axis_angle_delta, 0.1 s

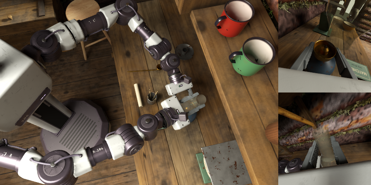R 666 356 277, 47 87 -14, 85 -49 -19, 36. L 653 366 91, 77 -54 -34, -57 -82 0, 61. Camera 616 33 1016, -20 29 -94, 84 54 -1

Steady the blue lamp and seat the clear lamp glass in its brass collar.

right position: 1.2 1.6 -0.5; rotation: 0.44 0.90 0.00 1.1; gripper: 3.1
left position: 0.0 0.1 -0.1; rotation: 0.78 0.59 -0.23 0.2; gripper: 5.3
